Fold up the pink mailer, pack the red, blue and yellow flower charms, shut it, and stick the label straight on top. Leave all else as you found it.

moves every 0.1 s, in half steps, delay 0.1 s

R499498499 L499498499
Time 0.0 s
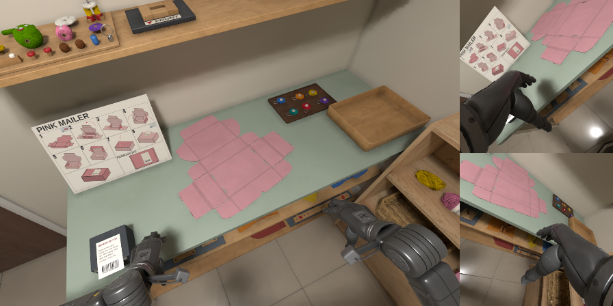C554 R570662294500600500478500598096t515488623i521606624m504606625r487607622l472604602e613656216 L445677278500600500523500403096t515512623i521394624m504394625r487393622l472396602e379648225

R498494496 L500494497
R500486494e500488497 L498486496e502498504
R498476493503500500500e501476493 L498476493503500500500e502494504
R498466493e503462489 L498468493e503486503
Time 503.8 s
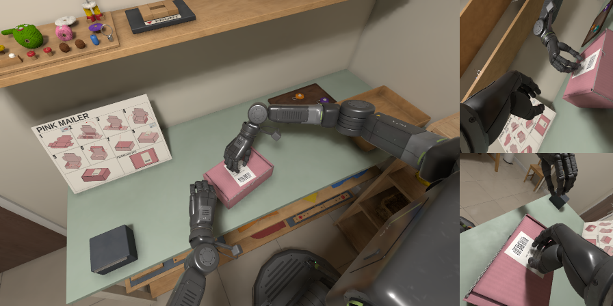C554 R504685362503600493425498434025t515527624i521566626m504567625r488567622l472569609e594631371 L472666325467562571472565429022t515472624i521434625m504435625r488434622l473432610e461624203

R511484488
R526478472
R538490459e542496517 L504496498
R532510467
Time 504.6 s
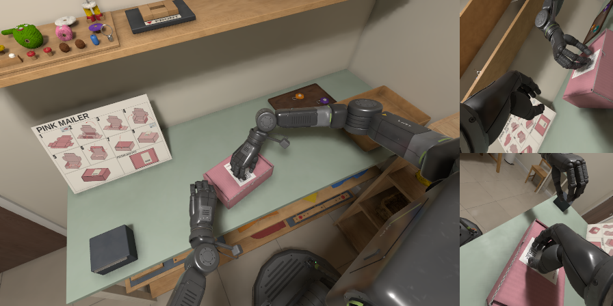C554 R510684355503600493425497434025t514527624i521566626m504567625r488567622l472569609e601632373 L472666325467562571472565429022t515472624i521434625m504435625r488434622l473432610e461624203

R503484500
hold
hold
hold
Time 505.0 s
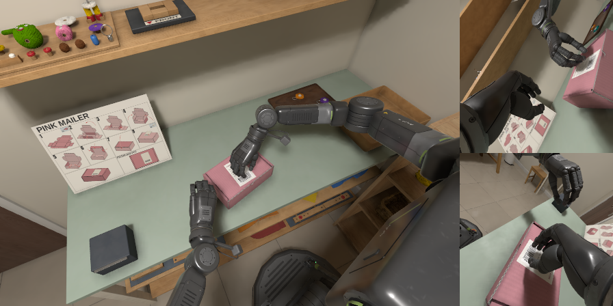C554 R510681355503600493425497434025t514527624i521566626m504567625r488567622l472569609e601631374 L472666325467562571472565429022t515472624i521434625m504435625r488434622l473432610e461624203

R528482526500514503500
R555464552502528507500
R573454572502538510500e611476525
R573454569500538511500e608476517
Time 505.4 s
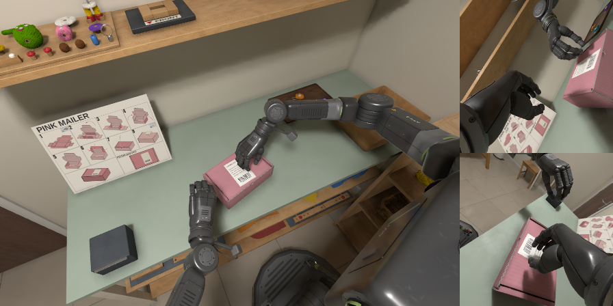C554 R516677362499600494417496444025t515527624i521566626m504567625r488567622l472569609e609629376 L472666325467562571472565429022t515472624i521434625m504435625r488434622l473432610e461624203

R570454569499538510500e601474510
R567456566500536508500
R567454566500536508500
R564458560500534508500
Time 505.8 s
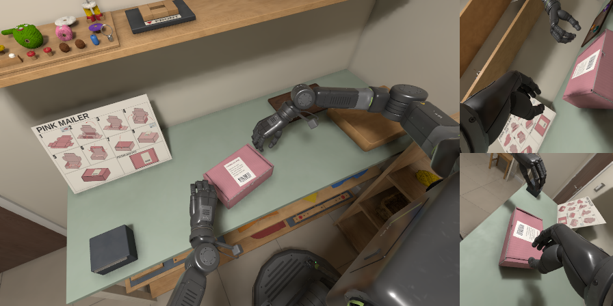C554 R531667377489599496405488470025t514527624i521566626m504567625r488567622l472569609e635623378 L472666325467562571472565429022t515472624i521434625m504435625r488434622l473432610e461624203

R542474540500522506500
R516488515
R500498500500502500500
R499498499
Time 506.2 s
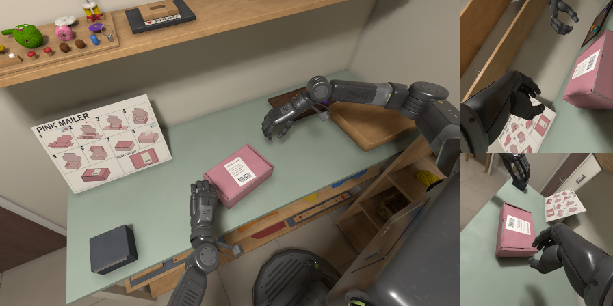C554 R537664383486599497403486480025t514527624i521566626m504567625r488567622l472569609e642622377 L472666325467562571472565429022t515472624i521434625m504435625r488434622l473432610e461624203

hold
hold
R493500490500514497500t501494500i500506499m500506500r500506500l500506500
R481502482500530497500t501488500i500512499m500511500r500511500l500511500
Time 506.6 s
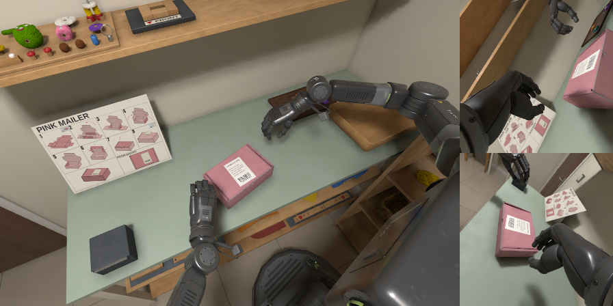C554 R536664383487599497403486481025t515527624i521566626m504567625r488568622l472569609e642622377 L472666325467562571472565429022t515472624i521434625m504435625r488434622l473432610e461624203

R471504475500538497500t500484500i500516500m500516500r500512500l500516500
R470506474500538497500t500483500i500517500m500517500r500514500l500516499
R468510473498538496500t500485500i500515500m500515500r500515500l500514498e469498507
R467510474498538496500i500509500r500512500
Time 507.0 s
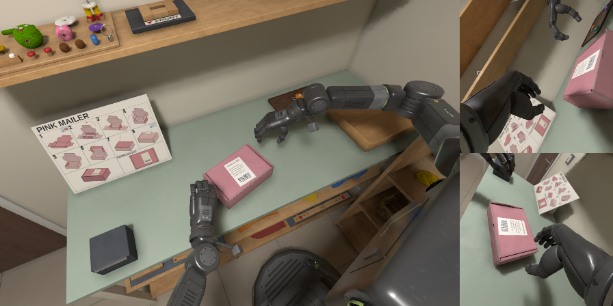C554 R531665378489599500401489506063t515508624i521586625m504586625r488584622l472589609e639621378 L472666325467562571472565429022t515472624i521434625m504435625r488434622l473432610e461624203

R465512473500538497500
R464514471500538497500
R464514471498538496500
R461514471497538497500
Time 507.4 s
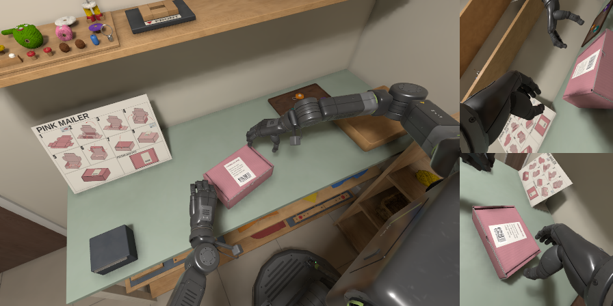C554 R523668373491600502406491532076t515501624i521592625m504592625r488593622l472594607e630623379 L472666325467562571472565429022t515472624i521434625m504435625r488434622l473432610e461624203

R457514470499538499500
R454516467500538497500
R447520463500538497500
R441522461500538497500
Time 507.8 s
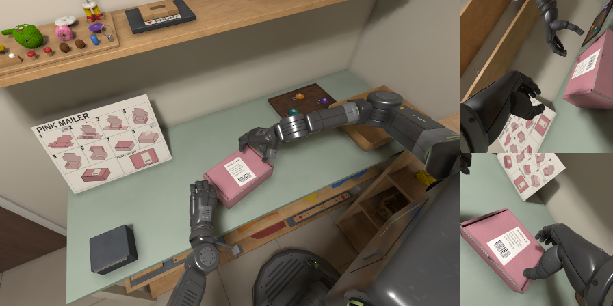C554 R513672366494600503419494559076t515501624i521592625m504592625r488593622l472594607e610630376 L472666325467562571472565429022t515472624i521434625m504435625r488434622l473432610e461624203

R441526461500538497500
R447530466498536496500e408518463
R464536477498534496500
R480536486500528497500
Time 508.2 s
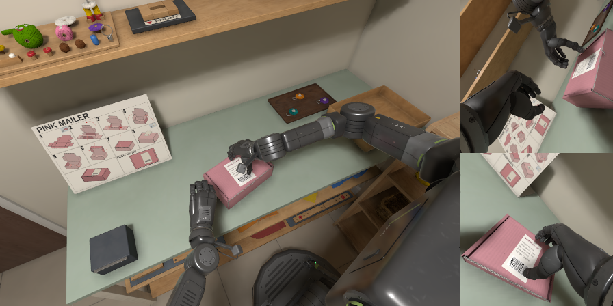C554 R502678360497600503435496576076t515501624i521592625m504592625r488593622l472594607e596634371 L472666325467562571472565429022t515472624i521434625m504435625r488434622l473432610e461624203

R496540493501516499500
R501538499
R503530500500502500500
R503520500
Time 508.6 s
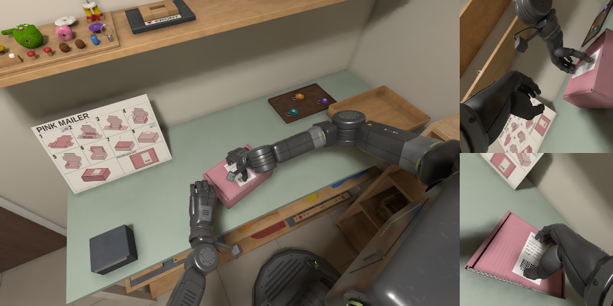C554 R501686359499600503443496582076t515501624i521592625m504592625r488593622l472594607e590638366 L472666325467562571472565429022t515472624i521434625m504435625r488434622l473432610e461624203

R501510499
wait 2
Rm500500501
hold
R504506498499496499500
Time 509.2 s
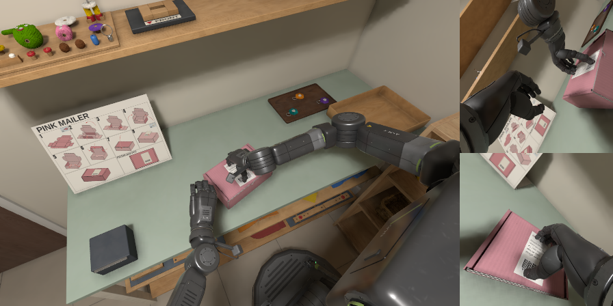C554 R500687359498600504443496582076t515501624i521592625m504592625r488593622l472594607e589639366 L472666325467562571472565429022t515472624i521434625m504435625r488434622l473432610e461624203

R504506498499494499500m501501501
R503506500499492499500
R503506500497492500500
R504506498497490500500
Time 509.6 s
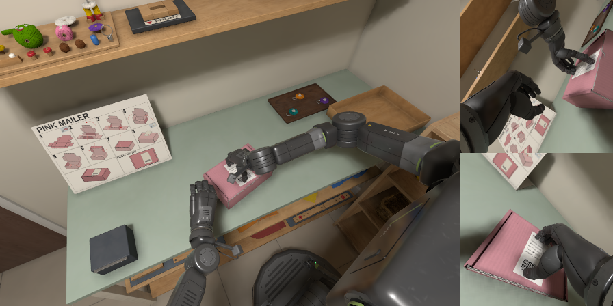C554 R500687359498600504441496580076t516501624i521592625m503592625r488593622l472594607e590639366 L472666325467562571472565429022t515472624i521434625m504435625r488434622l473432610e461624203

R504508498499490499500
R504508498499490499500m502501501
R504506498499490499500
Rt498500500
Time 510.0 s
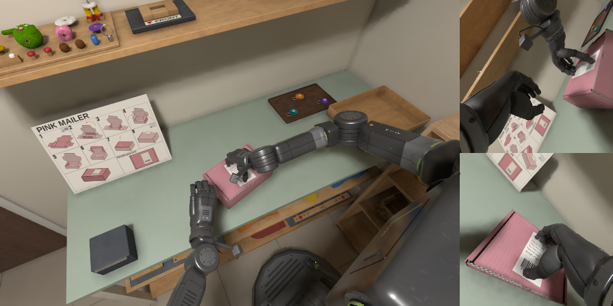C554 R500687359498600504436495577076t516501624i521592625m504592625r488593622l472594607e591639367 L472666325467562571472565429022t515472624i521434625m504435625r488434622l473432610e461624203

Rm501501501
hold
hold
R496508493t499501501
R490508488
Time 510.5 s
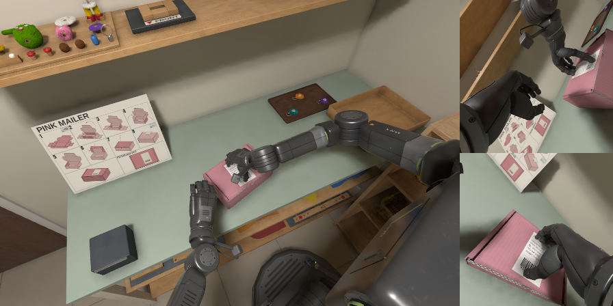C554 R500687359497600504435495576077t515501624i521592625m504593625r488593622l472594607e592639367 L472666325467562571472565429022t515472624i521434625m504435625r488434622l473432610e461624203

R495508490
R508508500t502500500i500499500e509496505
R522508512497498500500t503507501i500496501m500498500
R530508520t502515501i500491501m499495500
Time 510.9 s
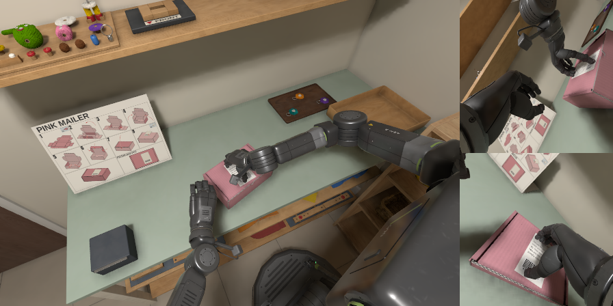C554 R500687358497600504434495575077t514501625i521592625m505594626r488593622l472594607e591638367 L472666325467562571472565429022t515472624i521434625m504435625r488434622l473432610e461624203

R536508526t500521500i500489501m499493500
R536508526t498518500i500493500
R526510519t498510499i500499500m500498500
Rt497499499i500504499m500501499
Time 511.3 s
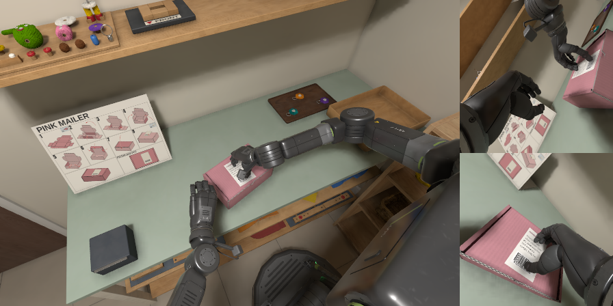C554 R505686362497600502434496575053t519516626i521581626m504587626r488593622l472594607e597638369 L472666325467562571472565429022t515472624i521434625m504435625r488434622l473432610e461624203

Rt496494500i500506500m500503500
Rt496491500i500507500
R506508503t496491500i500505500m500502500
R509494503t496490500m500502500
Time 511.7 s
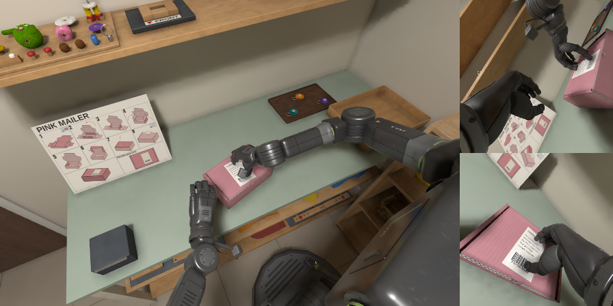C554 R505687362497600502434496575059t519515625i521588626m504589625r488593622l472594607e598638370 L472666325467562571472565429022t515472624i521434625m504435625r488434622l473432610e461624203

R511468503t496490500i500502500
R516446509501490501500
R524442515504478504500t499495499i500503499m500501500e540464527
R539452523504468507500
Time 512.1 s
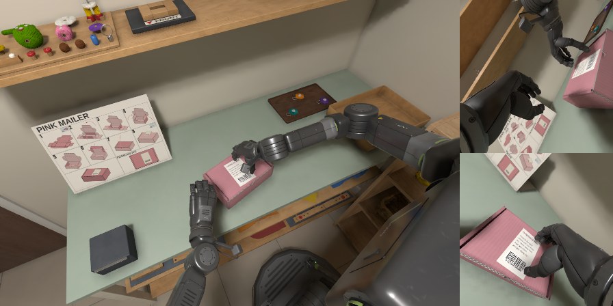C554 R507680364497600503431496572072t515504625i521590626m504591625r488593622l472594607e600635371 L472666325467562571472565429022t515472624i521434625m504435625r488434622l473432610e461624203

R553462531504462507500
R565466539503460508500
R568468542503462508500
R569466543502462507500
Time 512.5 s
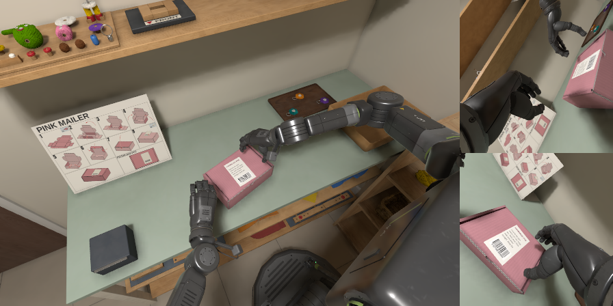C554 R518673370491599505415490552076t515501624i521593625m504592625r488593622l472594607e616629377 L472666325467562571472565429022t515472624i521434625m504435625r488434622l473432610e461624203

R568468542503462506500
R568466545504462507500
R568468548504462507500
R555474541502470507500e569464491
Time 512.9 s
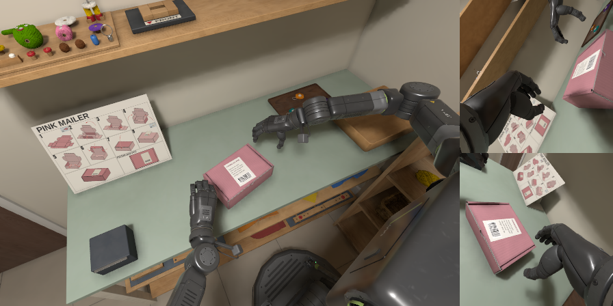C554 R531666379486599504405485527076t515501624i521593625m504592625r488593622l472594607e637622378 L472666325467562571472565429022t515472624i521434625m504435625r488434622l473432610e461624203

R529484522500484503500
hold
hold
R500500500500500500500
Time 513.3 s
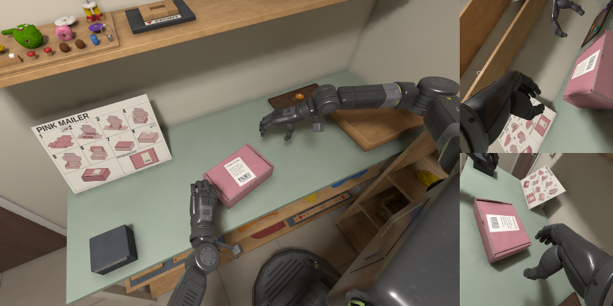C554 R537664383483599503403483517076t515501624i521593625m504592625r488593622l472594607e646617377 L472666325467562571472565429022t515472624i521434625m504435625r488434622l473432610e461624203

hold
hold
L493494485t500503500i500497500m500497500r499497500l500497500
L481490471t500508500i500492500m500491500r499491500l500491500
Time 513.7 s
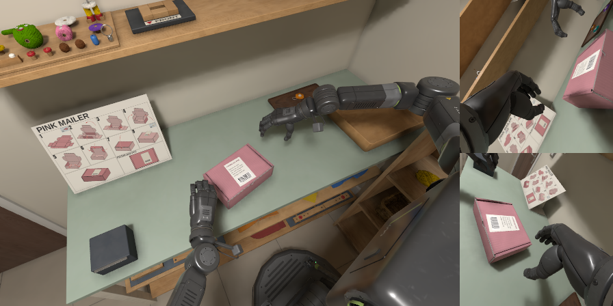C554 R537664383483599503403483517076t515501624i521593625m504592625r488593622l472594607e646617377 L472666325467562571472565429023t515472624i521434625m504435625r488434622l473432610e461624203

L475488465t500513500i500487500m500486500r500488500l500487500
R500498497 L476490464t500517500i500484500m500484500r500487500l500485500
L476488464t500516500i500484500m500485500r500485500l500488499
L476488464t500511500r500488500
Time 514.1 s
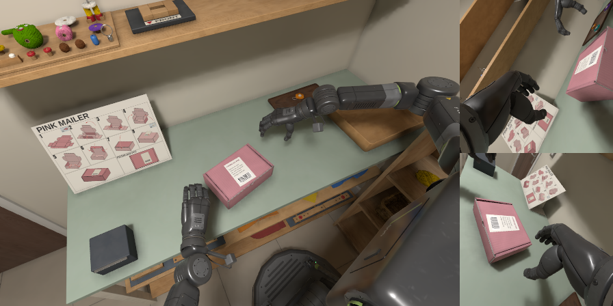C554 R536664383483599503403483517076t515501624i521593625m504592625r488593622l472594607e646617377 L467664318466562571472565429054t515488625i521418626m504418626r487420622l473415610e463621196

L475488465
L476490467m500498500
L475490465
L476490467
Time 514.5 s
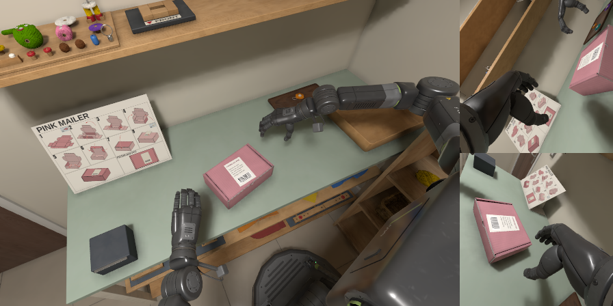C554 R536664383483599503403483517076t515501624i521593625m504592625r488593622l472594607e646617377 L462662311467562571472565429070t515496624i521411626m504411625r487410622l473411609e466617189

L484492479
hold
L500498500
hold
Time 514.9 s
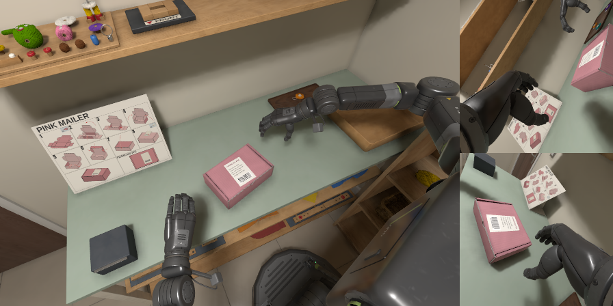C554 R536664383483599503403483517076t515501624i521593625m504592625r488593622l472594607e646617377 L459661307467562571472565429070t515496624i521411626m504411626r487410622l473411609e467614186

hold
hold
hold
L500498500
hold
hold
L500500500
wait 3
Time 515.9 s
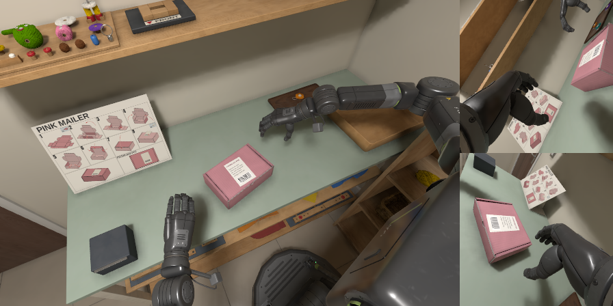C554 R536664383483599503403483517076t515501624i521593625m504592625r488593622l472594607e646617377 L459661307467562571472565429070t515496624i521411626m504411626r487410622l473411609e467614186

hold
hold
hold
hold
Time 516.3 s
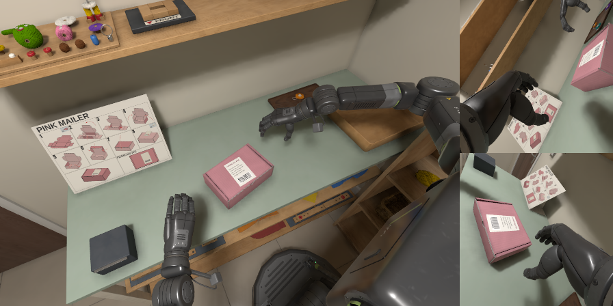C554 R536664383483599503403483517076t515501624i521593625m504592625r488593622l472594607e646617377 L459661307467562571472565429070t515496624i521411626m504411626r487410622l473411609e467614186

hold
hold
hold
hold
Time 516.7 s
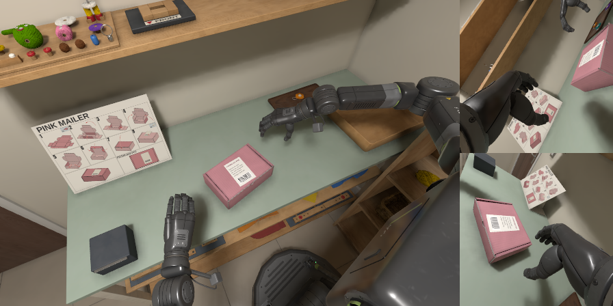C554 R536664383483599503403483517076t515501624i521593625m504592625r488593622l472594607e646617377 L459661307467562571472565429070t515496624i521411626m504411626r487410622l473411609e467614186

done
